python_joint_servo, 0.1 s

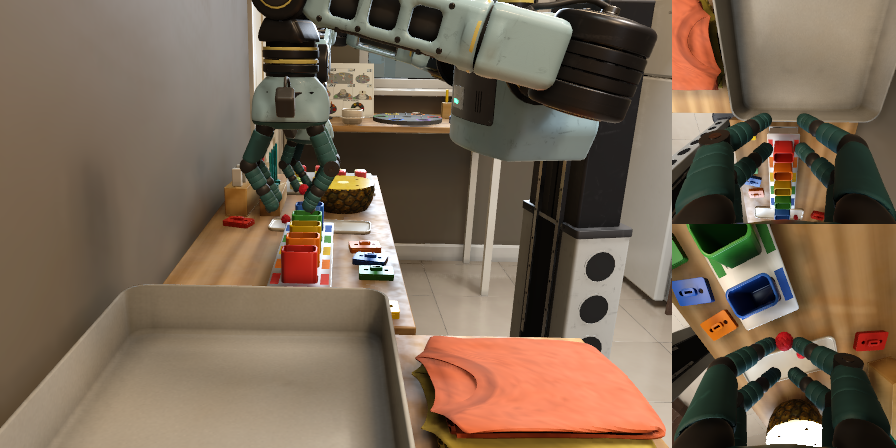R joints 109 31 -111 114 100 -74 111, 398 -73 111, 0 -1 -100, 85 -53 1, 14, tips 19 -15 131, 19 16 131, -19 12 129, -19 -11 129. L joints 91 69 -77 98 -88 103 20, 467 362 200, 0 0 -100, 99 -16 0, 25, tips 19 21 131, 19 -21 131, -19 -20 131, -19 21 131. Torso joints 703. Base. Camera 523 1014 367, -15 -94 -29, -99 16 1
right.servo_j([1.900, 0.542, -1.935, 1.994, 1.748, -1.292, 1.932])
right.gripper.move(0.014)
right.move_thumb(0.019, -0.015, 0.131)
right.move_index(0.019, 0.016, 0.131)
right.move_middle(-0.019, 0.012, 0.129)
right.move_ring(-0.019, -0.011, 0.129)
left.servo_j([1.589, 1.207, -1.350, 1.718, -1.530, 1.803, 0.351])
left.gripper.move(0.025)
left.move_thumb(0.019, 0.021, 0.131)
left.move_index(0.019, -0.021, 0.131)
left.move_middle(-0.019, -0.020, 0.131)
left.move_ring(-0.019, 0.021, 0.131)
torso.move(0.703)
base.move(0.000, 0.000, 0.000)

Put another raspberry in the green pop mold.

right.servo_j([1.870, 0.284, -1.847, 1.782, 1.811, -1.329, 1.986])
right.gripper.move(0.000)
right.move_thumb(0.019, -0.012, 0.130)
right.move_index(0.019, 0.011, 0.129)
left.servo_j([1.589, 1.209, -1.350, 1.718, -1.529, 1.802, 0.350])
left.move_thumb(0.019, 0.020, 0.131)
left.move_index(0.019, -0.020, 0.131)
left.move_ring(-0.019, 0.020, 0.130)
